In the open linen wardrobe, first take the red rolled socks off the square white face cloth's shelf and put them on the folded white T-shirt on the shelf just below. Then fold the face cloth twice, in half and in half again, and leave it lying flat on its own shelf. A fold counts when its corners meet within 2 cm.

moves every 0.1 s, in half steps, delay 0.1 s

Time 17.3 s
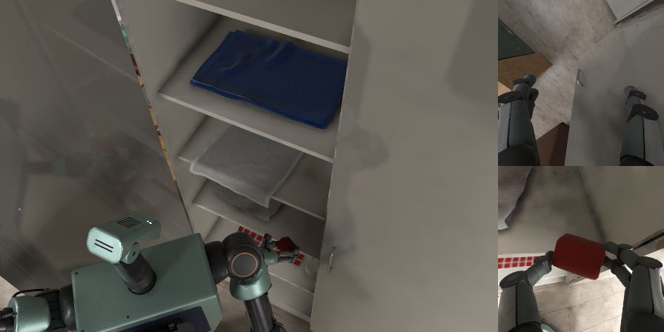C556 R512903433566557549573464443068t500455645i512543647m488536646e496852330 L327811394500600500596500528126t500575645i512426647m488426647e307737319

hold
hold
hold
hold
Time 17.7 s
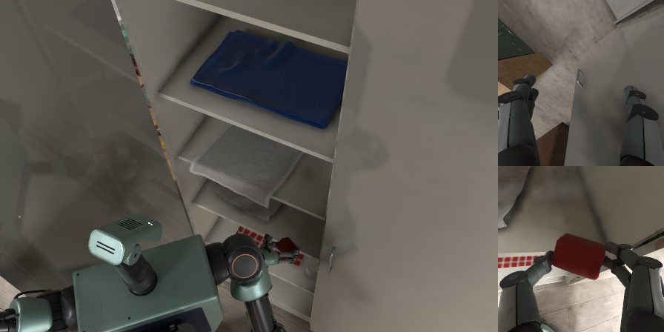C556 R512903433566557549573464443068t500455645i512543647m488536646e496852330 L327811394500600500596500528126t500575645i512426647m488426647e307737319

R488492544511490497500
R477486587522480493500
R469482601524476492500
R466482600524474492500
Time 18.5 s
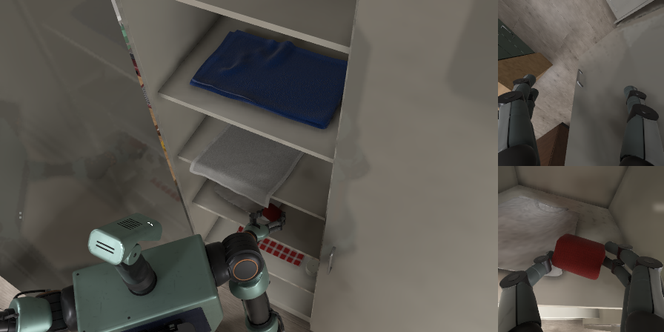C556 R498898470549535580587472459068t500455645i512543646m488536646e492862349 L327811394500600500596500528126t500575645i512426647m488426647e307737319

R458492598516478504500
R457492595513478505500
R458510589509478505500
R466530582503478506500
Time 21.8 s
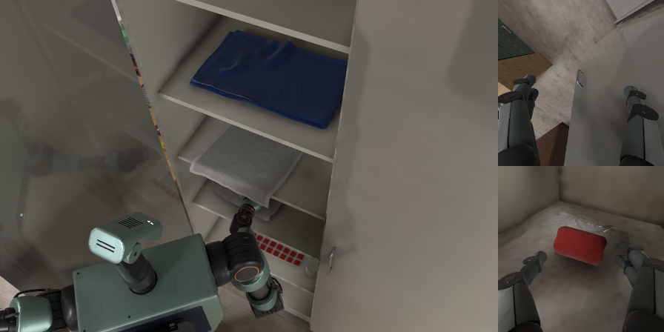C556 R487904497528533590595481478104t500439646i512560647m488560647e492867369 L327811394500600500596500528126t500575645i512426647m488426647e307737319

R478482414498500512500
R479496415494502524500
R473508414490502531500
R468514415489502535500
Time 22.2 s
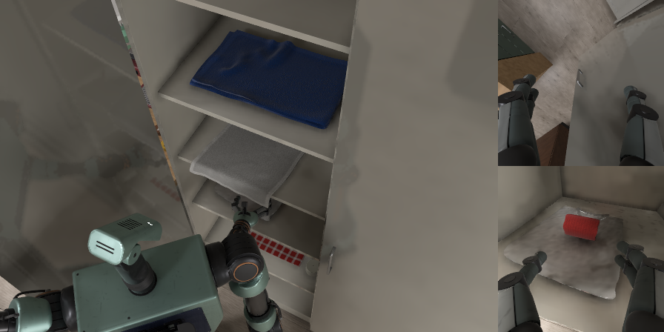C556 R480904476522543587597497477104t500439646i512560647m488560647e490864352 L327811394500600500596500528126t500575645i512426647m488426647e307737319

R466516414488502536500
R468516415488504536500
R470524419486504536500
R473532427487502534500
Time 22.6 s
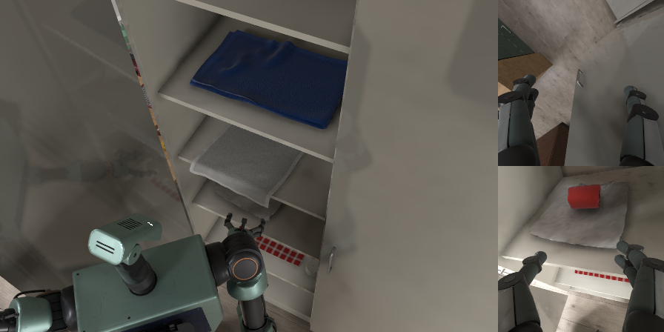C556 R474908459512555583595518474104t500439646i512560647m488560647e487858336 L327811394500600500596500528126t500575645i512426647m488426647e307737319

R485522456491502522500
hold
hold
hold
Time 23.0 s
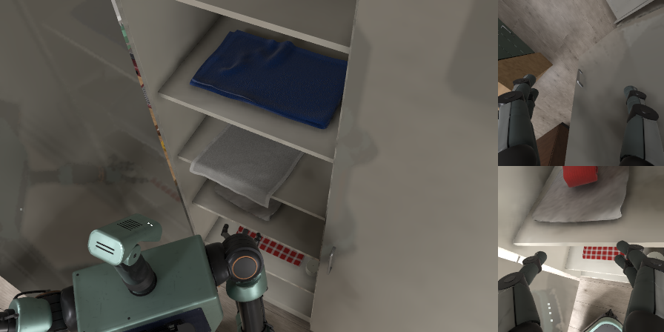C556 R471911454507559580592526472104t500439646i512560647m488560647e487855333 L327811394500600500596500528126t500575645i512426647m488426647e307737319

hold
hold
R503496499 L503496499
R503488499e502488501 L503486499e500488500
R501476498e500474500 L503474499e497476501
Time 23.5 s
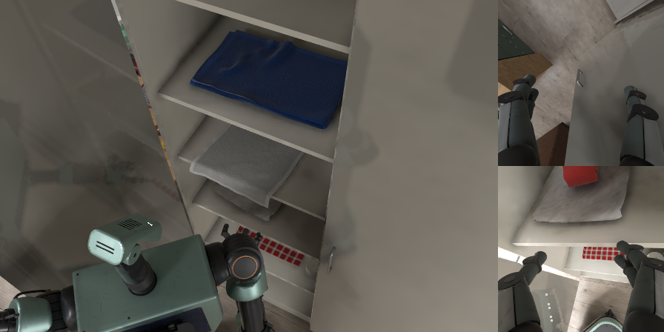C556 R472910454507559580592526472104t500439646i512560647m488560647e487855333 L327811394500600500596500528126t500575645i512426647m488426647e308736319

R500464500e500462500 L503462499e500464500
R500454500e501458498 L501452498e507452499
R503444499e501456498 L501444498e511446497
R503452499e501458498 L503452499e505454498
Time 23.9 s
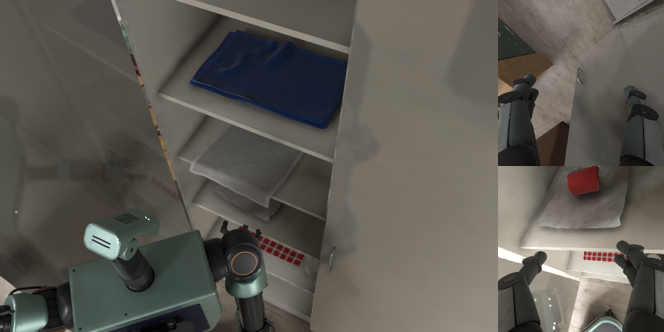C556 R471901454507559580592526472104t500439646i512560647m488560647e487846332 L327802394500600500596500528126t500575645i512426647m488426647e309726319

R503458499e500460500 L503458499e500458500
R500460500e500460500 L503460499e500460500
R500462500e500460500 L503460499e497462501
R501462498e502460501 L503460499e497462501
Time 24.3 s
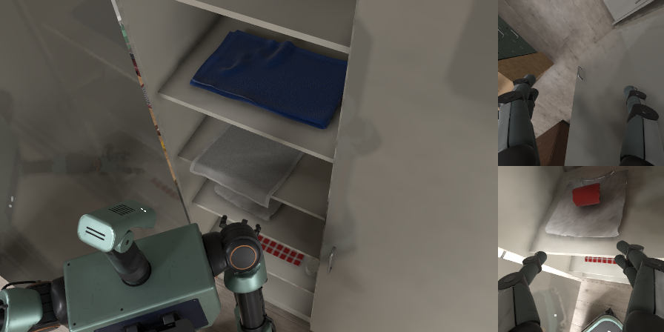C556 R471892454507559580592526472104t500439646i512560647m488560647e487837333 L327792394500600500596500528126t500575645i512426647m488426647e309717319

R503460499e503460499 L503460499e497460501
R503458499e502458501 L503458499e500458500
R503458499e500458500 L503456499e500458500
R501456498e500458500 L503456499e500458500
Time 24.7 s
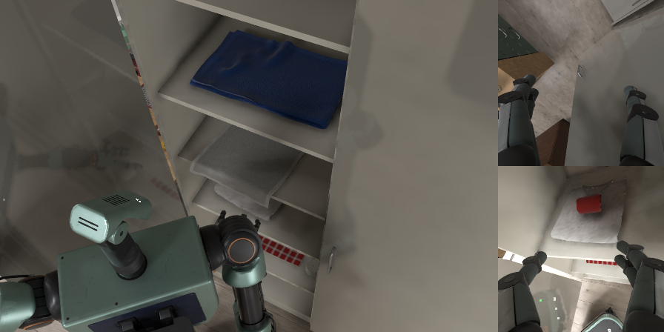C556 R472883454507559580592526472104t500439646i512560647m488560647e487828333 L327783394500600500596500528126t500575645i512426647m488426647e309708319

R500456500e500458500 L503456499e500458500
R500462500e502460501 L501460498e497462501
R503468499e501462503 L501468498e492470503
R503478499e501468503 L503478499e489478503
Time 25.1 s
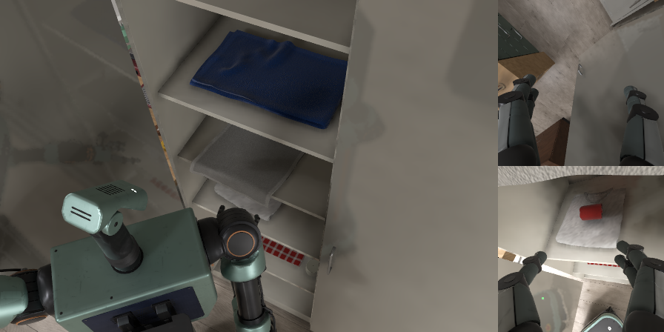C556 R471874454507559580592526472104t500439646i512560647m488560647e487819333 L327775394500600500596500528126t500575645i512426647m488426647e308699319

hold
hold
hold
R501496498
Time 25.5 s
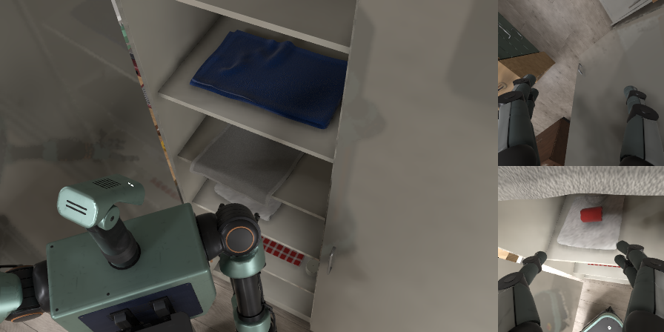C556 R471873454508559580592526472104t500439646i512560647m488560647e487817333 L327773394500600500596500528126t500575645i512426647m488426647e307698319

hold
R496490498499500506500t500506500i500495500m500495500
R474466493497502528500t500512500i500488500m500488500
R452440488494504546500t500508500i500499500m500499500
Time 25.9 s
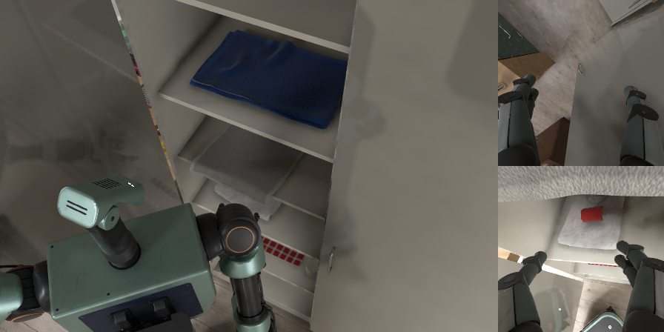C556 R469870453503561579590534471095t500444646i512556647m488556647e487816332 L327773394500600500596500528126t500575645i512426647m488426647e307698319

R440420489494502554500t500503500i500499500m500498500
R437410494495496552500t500497500i500496500m500496500
R434408506497490548500t500499500i500496500m500495500
R433412517502486544500t500502500i500495500m500495500
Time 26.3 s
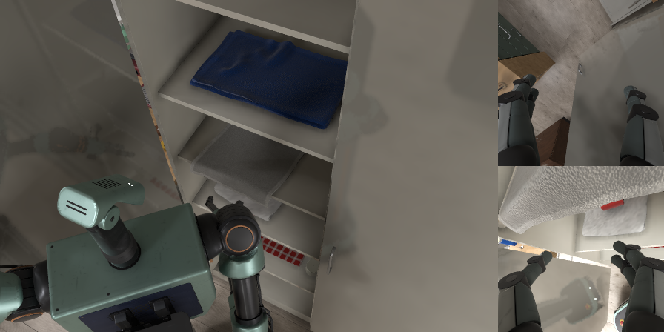C556 R456854452482561577574560470089t500446646i512553647m488552647e485815330 L327773394500600500596500528126t500575645i512426647m488426647e307698319

R432414526505484539500t500504500i500496500m500497500
R434414531507482533500t500504500i500497500
R438414535511480526500t500503500
R450412544517480516500t500503500i500497500m500496500
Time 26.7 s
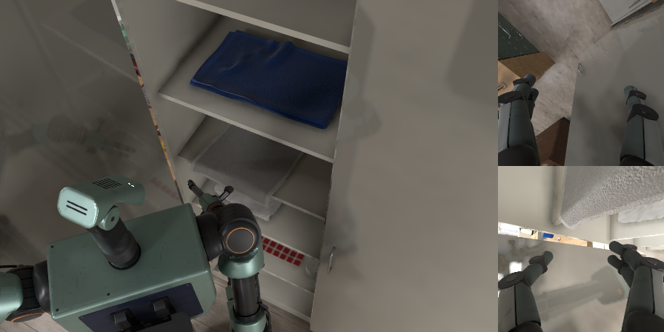C556 R439833459455548575557580483082t500450646i512549647m488548647e482821339 L327773394500600500596500528126t500575645i512426647m488426647e307698319

R476418559521488495500t500501500i500499500m500499500
R507432573522496475500t500502500i500497500m500497500
R538460583519508460500t500500499i500501500m500501500
R562490584513516450500
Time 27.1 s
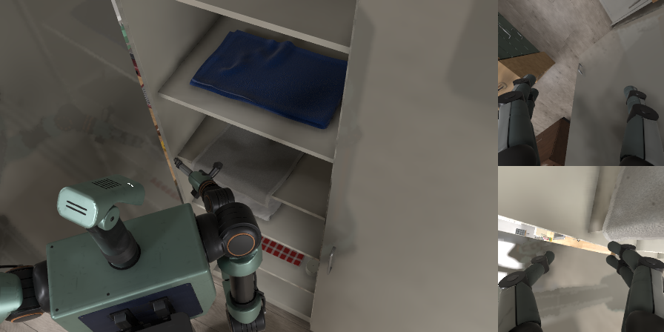C556 R438819472456543579566575496078t500451646i512547647m488546647e480827358 L327773394500600500596500528126t500575645i512426647m488426647e307699319

R572510583507520447500t500499500
R575522580503522447500
R576528578500522448500m500501500
R576526578496522448500
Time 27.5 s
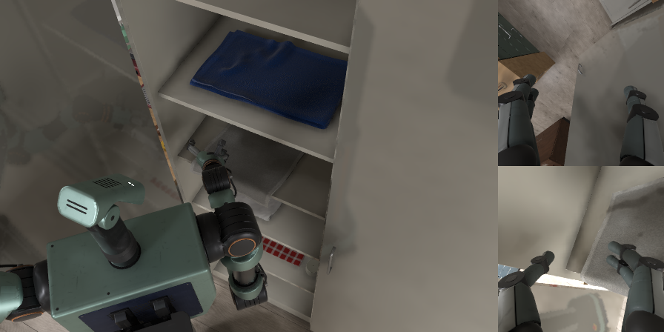C556 R453822491486550585589545488080t500450645i512548647m488547647e482829375 L327773394500600500596500528126t500575645i512426647m488426647e307699319

R579518578493522449500
R583512578491522448500
R587512575489522447500
R578512563488520453500
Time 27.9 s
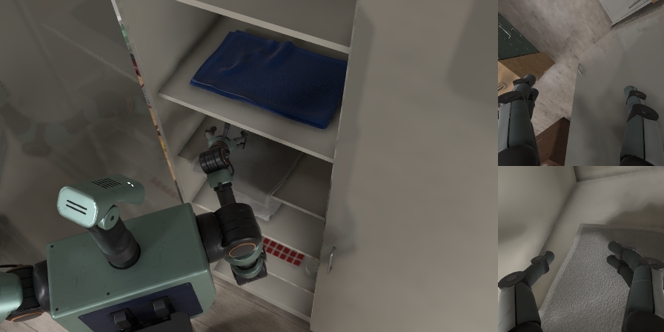C556 R471825508519553582596508472080t500450646i512548647m488548647e482827393 L327773394500600500596500528126t500575645i512426647m488426647e307699319

R549508535490512472500
R519502508496504491500
R505500496
hold
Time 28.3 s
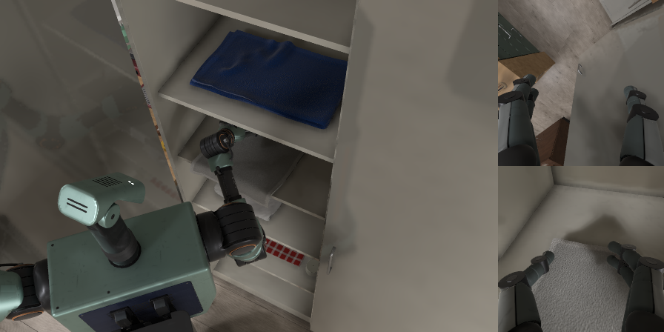C556 R480827515534553577593490466080t500450646i512548647m488548647e482825399 L327773395500600500596500528126t500575645i512426647m488426647e307699319

hold
L501498498
hold
R502502501
